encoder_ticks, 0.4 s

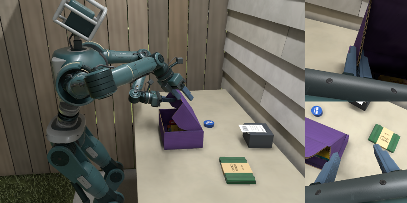R joints 132 63 -119 124 -99 62 27, 483 -235 1092, 61 13 -78, 50 -83 25, 68. L joints 85 22 -123 122 -8 -102 120, 485 73 950, 99 1 -15, 2 -100 1, 3. Torso joints 384. Base. Camera 261 -1345 1547, 7 92 -39, 100 -9 -1
3555,2768,692,3455,926,2749,2356,68,3016,2295,646,3438,1956,886,3414,3,384,0,0,2048

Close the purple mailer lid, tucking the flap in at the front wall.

3558,2668,742,3292,1109,2822,2048,68,3015,2292,645,3435,1954,881,3412,0,384,0,0,2048
